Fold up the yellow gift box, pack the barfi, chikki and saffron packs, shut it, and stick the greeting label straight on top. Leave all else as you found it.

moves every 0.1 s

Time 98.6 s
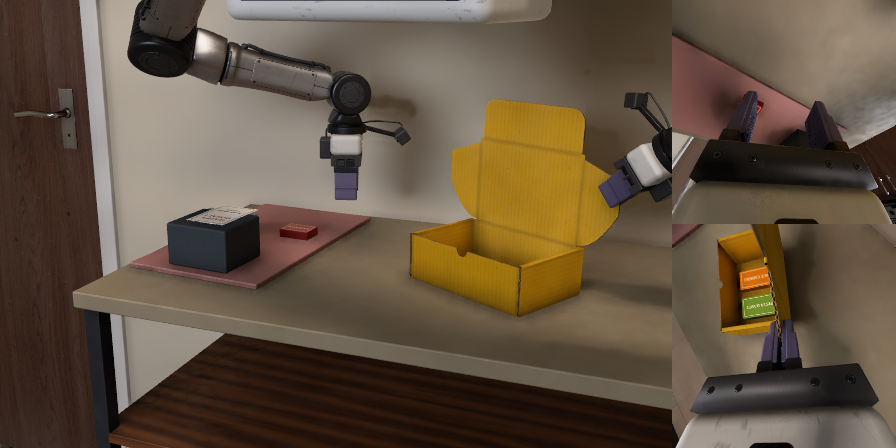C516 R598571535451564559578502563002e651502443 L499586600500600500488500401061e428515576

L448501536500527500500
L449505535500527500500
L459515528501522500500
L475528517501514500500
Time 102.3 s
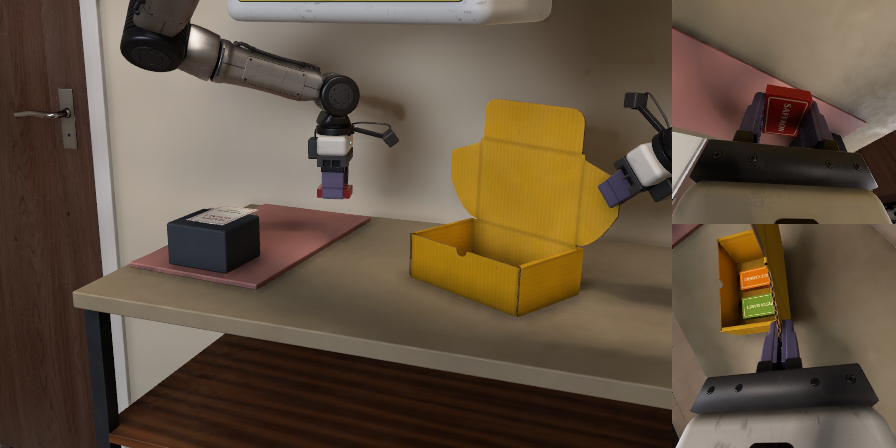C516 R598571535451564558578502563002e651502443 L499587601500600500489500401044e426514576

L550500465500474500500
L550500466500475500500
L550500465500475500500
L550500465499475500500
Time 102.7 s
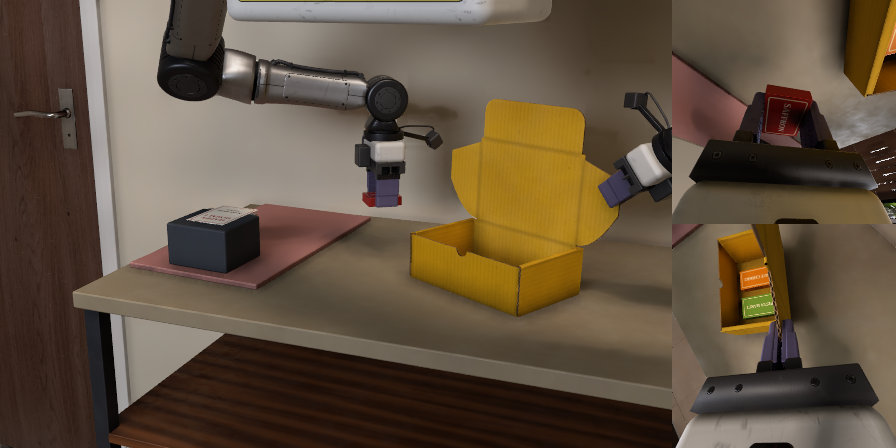C516 R598571535451564558578502563002e651502443 L520587586499600501526501403044e441526574

L549500465499475499500
L549500465500477499500e544522488
L548500464500480500500
L547501463500486500500
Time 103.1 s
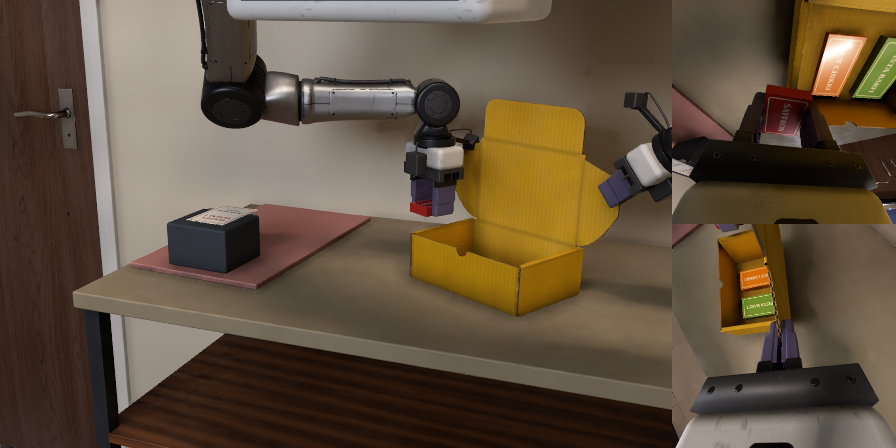C516 R598571535451564559578502563002e651502443 L540587571500600500556500417044e459535568

L543506463500492500500
L530522473
L517536484500499500500
L505542494
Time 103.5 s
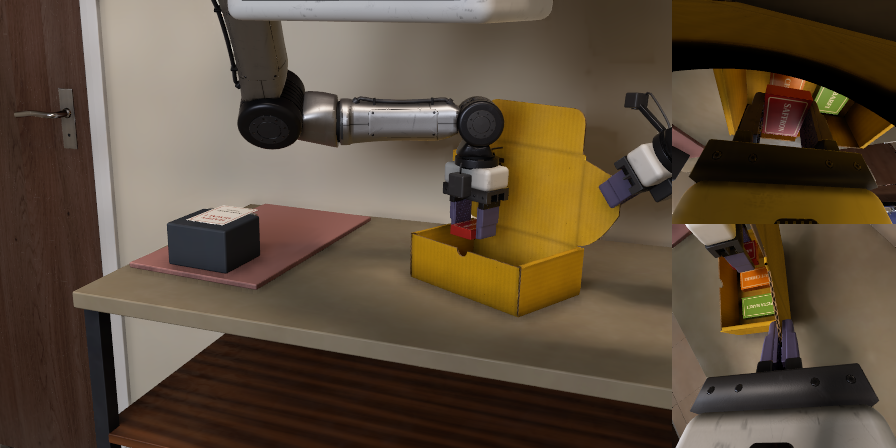C516 R598571535451564558578502563002e651502443 L554595559500600500562500421044e472542561

L501538498
L499528501
L499517501
L500508500
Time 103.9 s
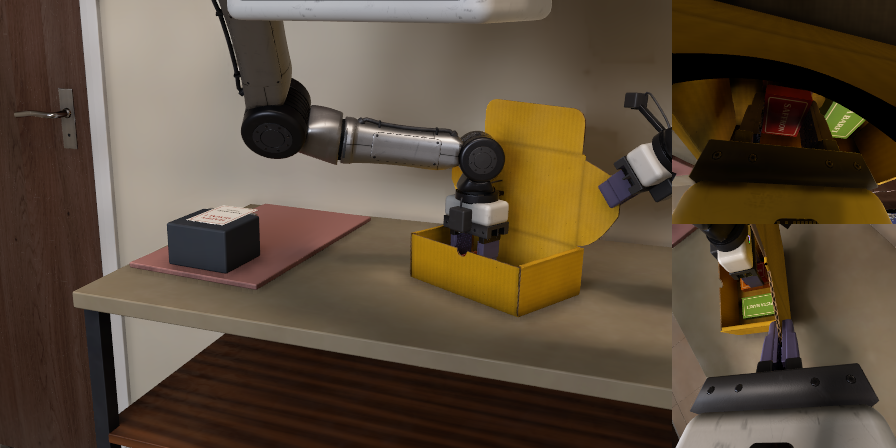C516 R598571535451564558578502563002e651502443 L554607559500600500562500421044e474544557

hold
hold
hold
L499500500500500500510
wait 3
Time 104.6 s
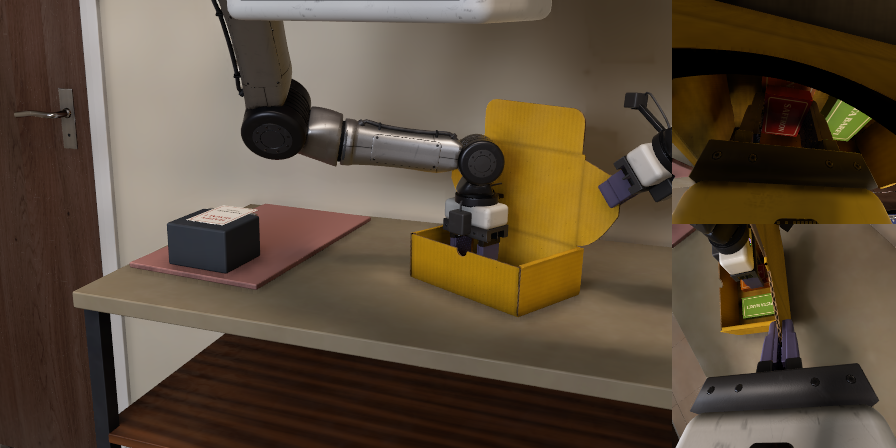C516 R598571535451564559578502563002e651502443 L554608559500600500562500421046e474544557

hold
hold
L500491500
L501474500e497494510
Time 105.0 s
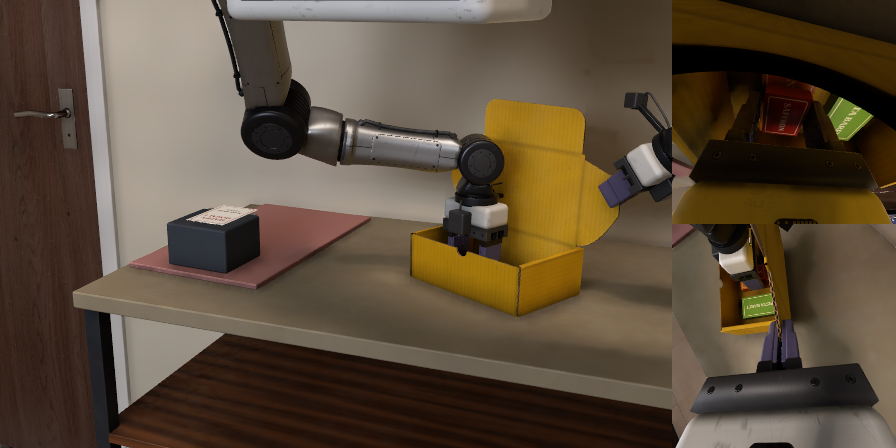C516 R598571535451564559578502563002e651502443 L554607559500600500562500421054e474544557

L500458502500501499500
L499447504499503499500
L495446508498509496500
L490451515495519491500
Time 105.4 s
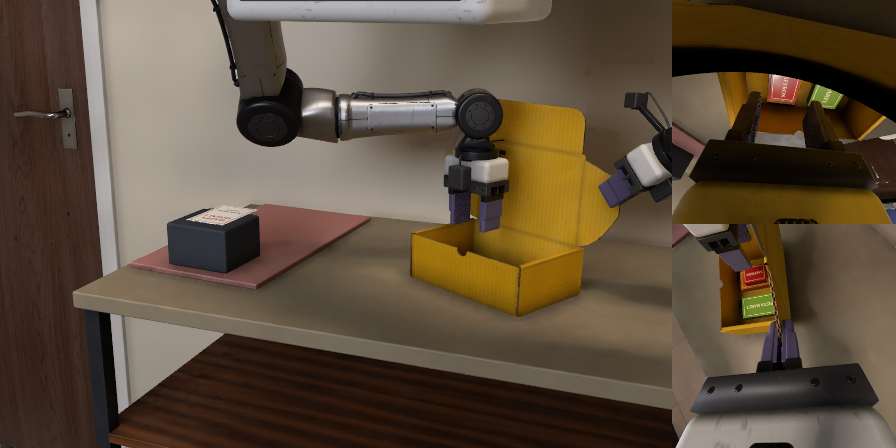C516 R598571535451564559578502563002e651502443 L553587560503600499557497418054e470540564

L485457521493527487500
L483460523493530486500
L484462522493530485500
L485463522493529485500
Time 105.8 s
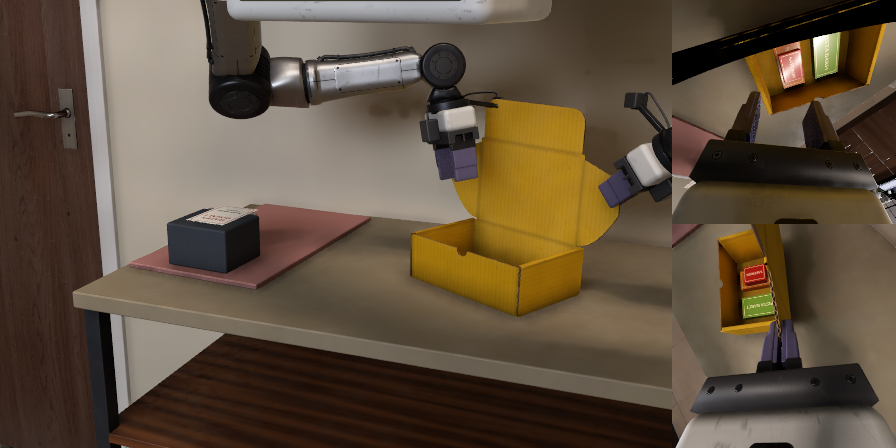C516 R598571535451564559578502563002e651502443 L547570569519597484518481403054e457530574

L489464523494529485500
L496465524495530485500
L507468526498530485500
L520472529501530484500
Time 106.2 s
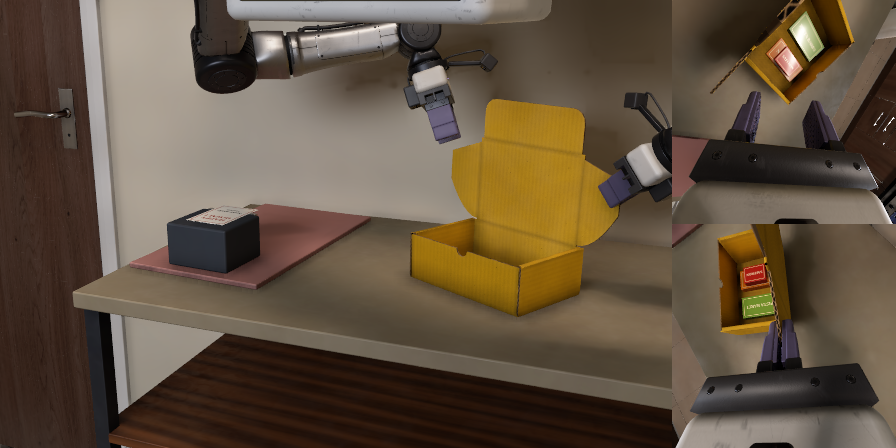C516 R598571535451564559578502563002e651502443 L545555579528590467472475407054e452521580

L531476530503529483500
L539478531504529483500
L543480526505527484500
L546482515505525485500
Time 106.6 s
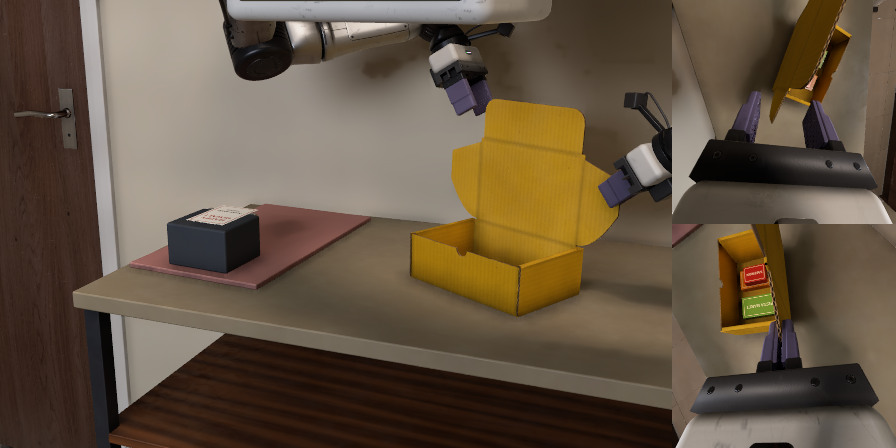C516 R598571535451564558578502563002e651502443 L560546591534584458433490426054e467517585

L542487498504518489500
L535494480502509494500
L522499477
L510501486
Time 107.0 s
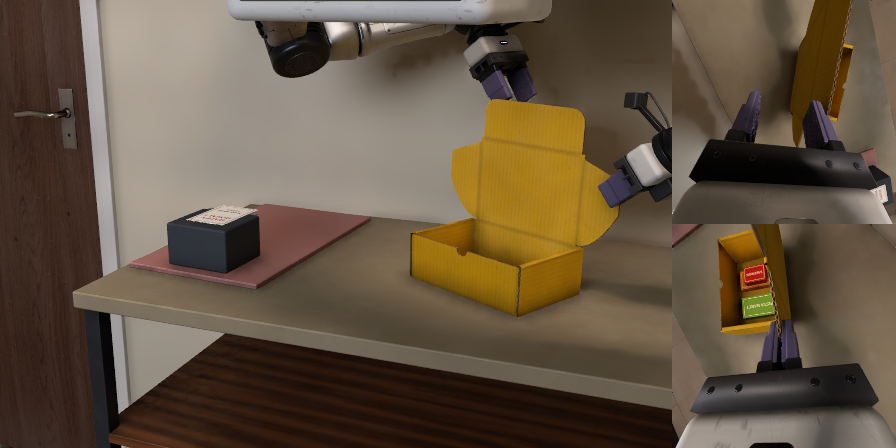C516 R598571535451564558578502563002e651502443 L575542586536582455421500438054e481516584

hold
hold
hold
hold
R499500500498500499500 L508499487
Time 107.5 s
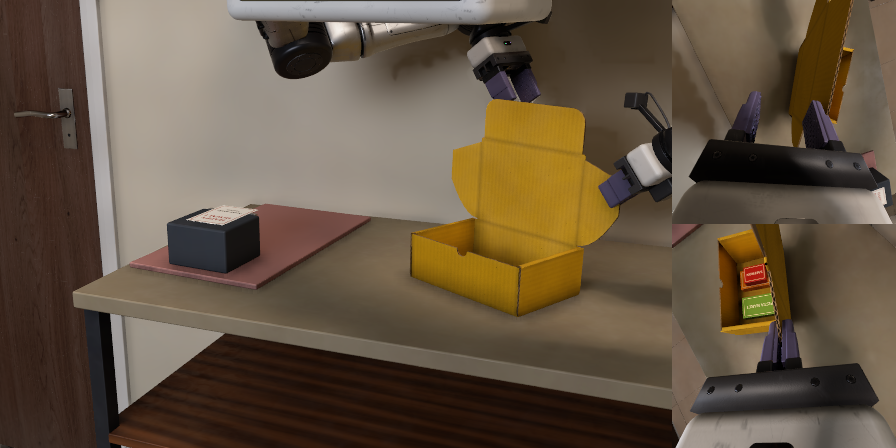C516 R598571535451564559578502563002e651502443 L575542585536582455421500438054e481516583

R500499500497500498500 L517498474
L526498462
L526498460
L510498467
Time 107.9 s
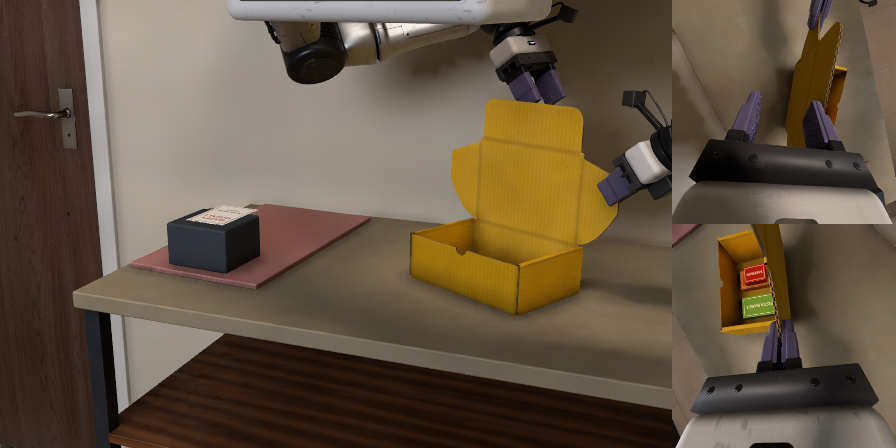C516 R598570535451565558578502563002e651502443 L584541572536582455421500438054e488518580

L491500477
L480504484
L478509485e478507500
R501501500497500499500 L475516493
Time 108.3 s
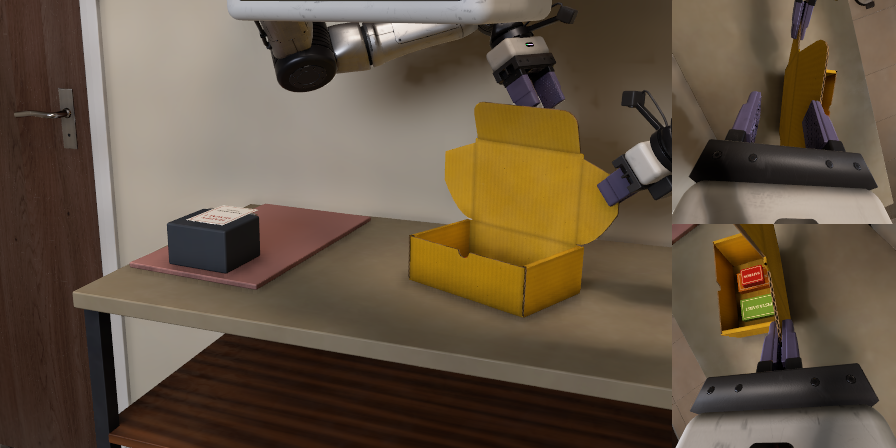C516 R598570535452565558577501564002e651502443 L579542564536582455422501438053e482521580

L470523502500501501500
L468526512
L470526518
L476526516
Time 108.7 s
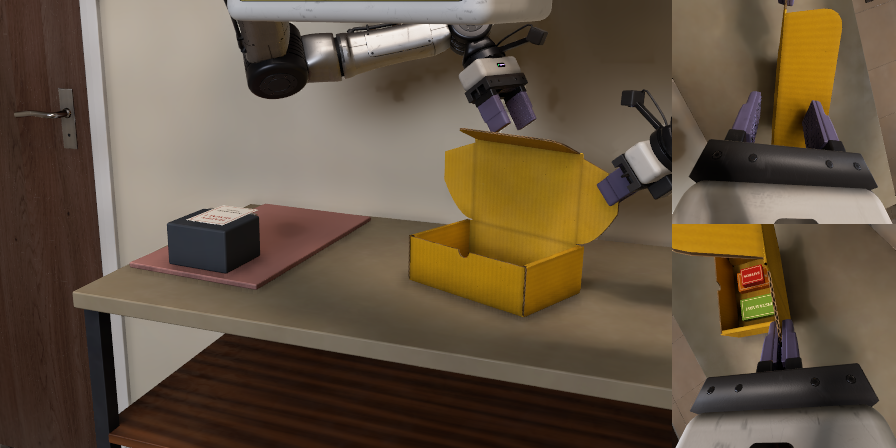C516 R598570535452566558577501564002e651502443 L568551567536582455421500438053e470524579

L483526509
L490525504
L495525503500500501493
L499521503
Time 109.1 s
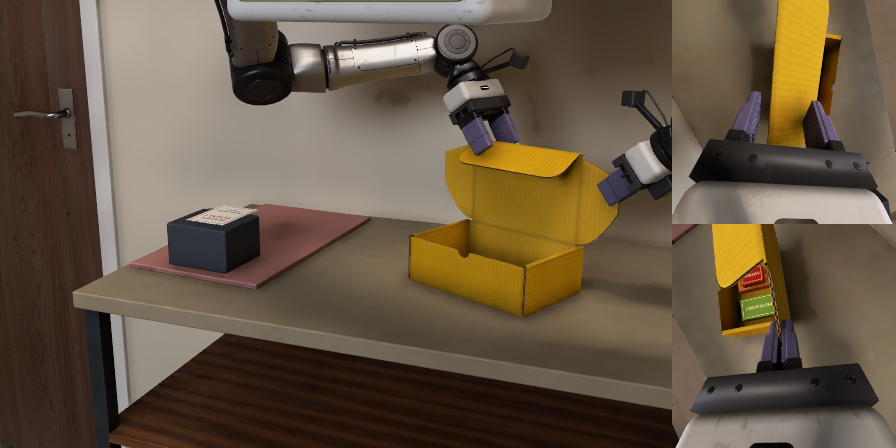C516 R598570535451566558577501563002e651502443 L563560569535582455421500438054e466527577

L502517502501500500485
L504509502
L504504503
R501501500
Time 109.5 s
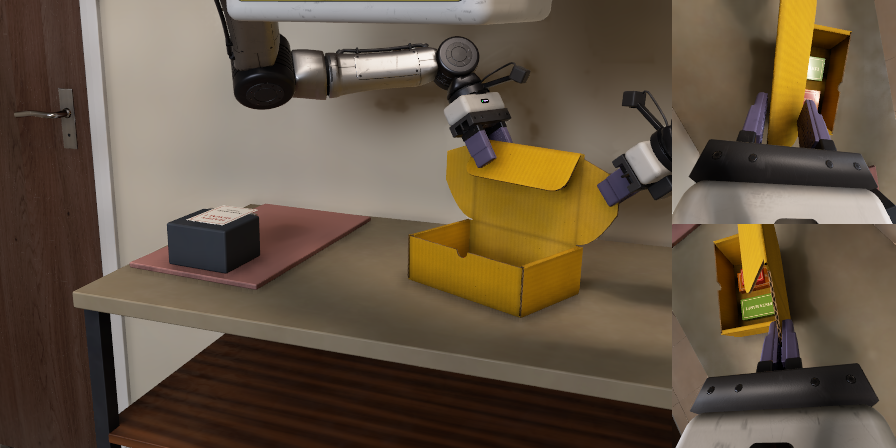C516 R598571535451566558578502563002e651502443 L564565570535582455421500438039e467528576

L501500503500500499500
L494500509498500498500
L487500518496500496500
L480501527494500495500
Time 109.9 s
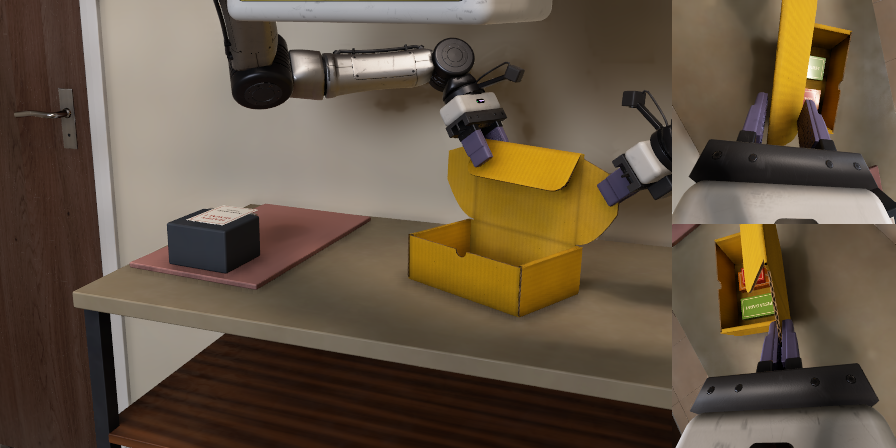C516 R598570535451566557577502563002e651502443 L562565573537580452421500439039e465528576

L477502532493500494500
L479507533492500493500
L485511530491500493500
L492514525492500494500
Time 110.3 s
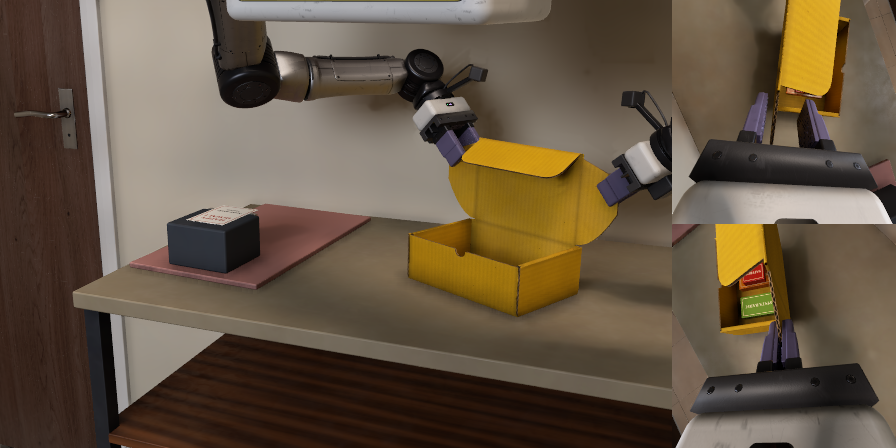C516 R598571535451566557577502563002e651502443 L554567586543570443421499439039e461528576

L497513520494500495500
L499509511497500497500
hold
hold
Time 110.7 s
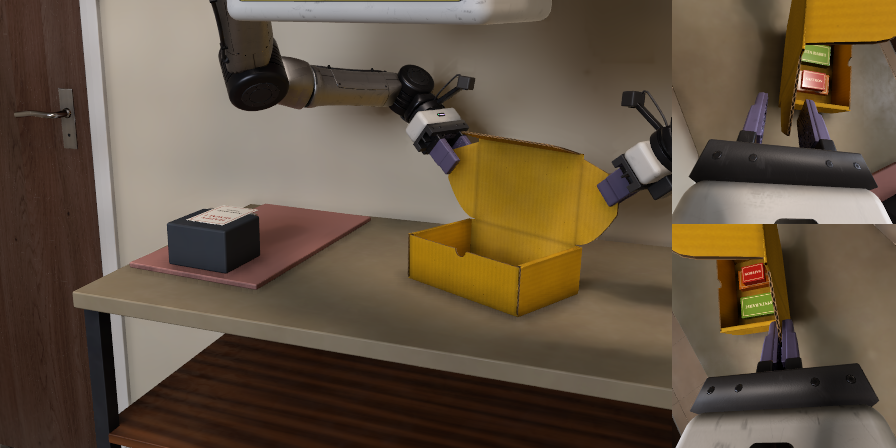C516 R598571535451566557577502563002e651502443 L553571591547564439421500439039e464528576

L500500500500500500461
hold
hold
hold
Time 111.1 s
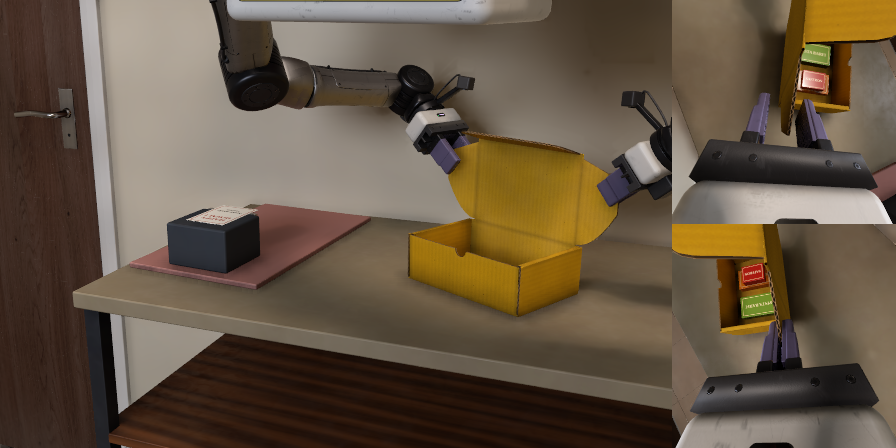C516 R598571535451566557577502563002e651502443 L553571591547564439421500439030e464528576

hold
hold
hold
hold
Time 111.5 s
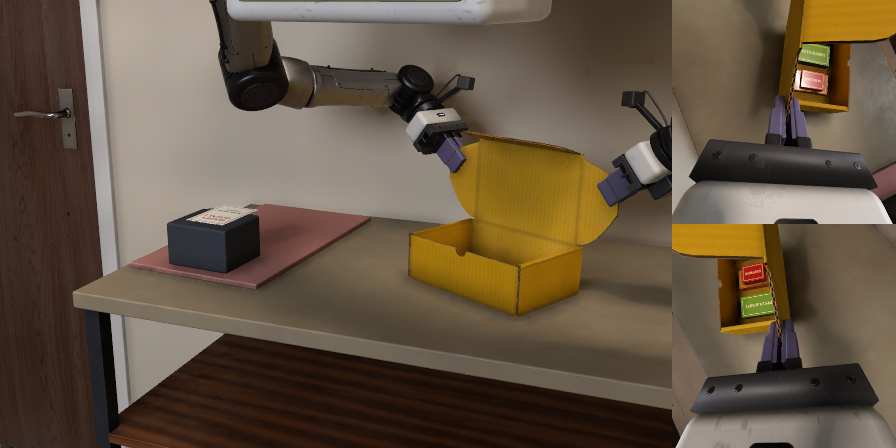C516 R598571535452566558577502563002e651502443 L553571591546564439421499439003e464528576

hold
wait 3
R502501499
hold
hold
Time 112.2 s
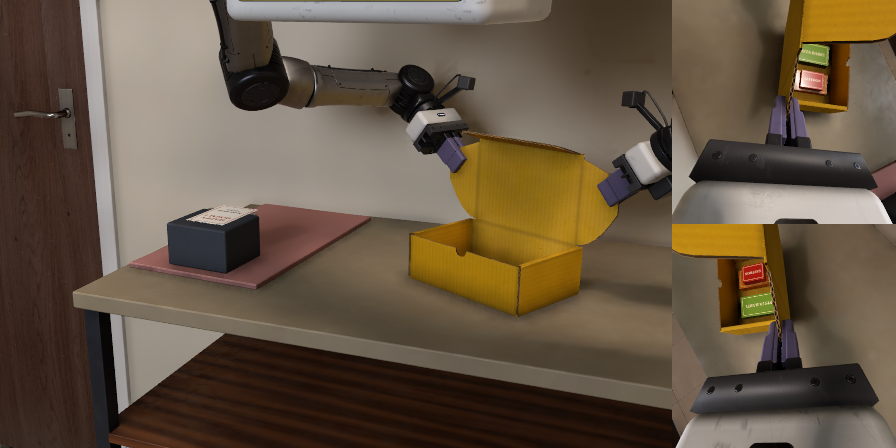C516 R598571535451566558577502563002e651502443 L553571591546564439421499439002e464528576

R499502497499507499500 L499500499500494500500
R496502495500513500500e491522478 L498500498500488500500
R493502494501516500500 L495500496500484499500
R492501495501520500500 L494501495500481499500
